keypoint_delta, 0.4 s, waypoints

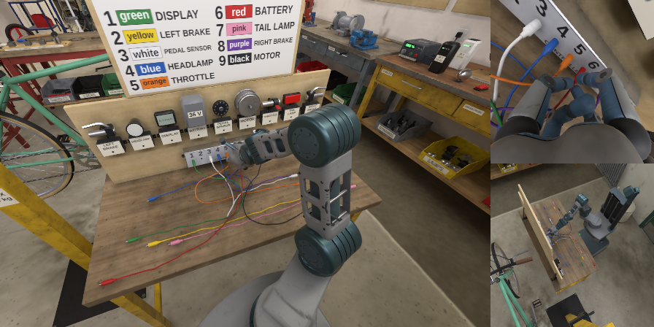R -33 594 664, -24 70 67, 94 0 34, 1, tips 0 -10 157, 23 0 158, 0 9 157, 23 0 98. Base. Head -27 43. Camera 670, 0 69 73, 100 0 0

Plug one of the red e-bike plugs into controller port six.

R502500495497502498505502501t500494500i507500499m500507501r500500500 B500500500 E501500
